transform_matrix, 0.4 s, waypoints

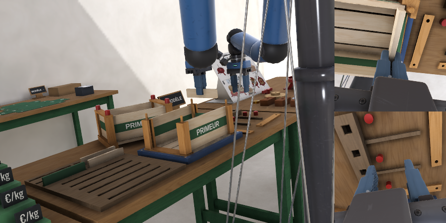R 418 -439 124, 0 0 -100, -100 -2 0, 46. L 404 -151 170, 0 1 -100, -5 -100 -1, 7. Base. Camera -489 939 383, 69 -70 -19, -72 -68 -13
right matrix: 0.022 -1.000 0.000 0.418 -1.000 -0.022 0.002 -0.439 -0.002 0.000 -1.000 0.124; gripper: 0.046
left matrix: 0.999 -0.054 -0.001 0.404 -0.054 -0.999 0.007 -0.151 -0.001 -0.007 -1.000 0.170; gripper: 0.007
base: 0.000 0.000 0.000

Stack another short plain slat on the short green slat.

right matrix: 0.022 -1.000 0.000 0.418 -1.000 -0.022 0.002 -0.438 -0.002 0.000 -1.000 0.124
left matrix: 1.000 0.017 0.005 0.396 0.017 -1.000 -0.003 -0.175 0.005 0.003 -1.000 0.167; gripper: 0.000
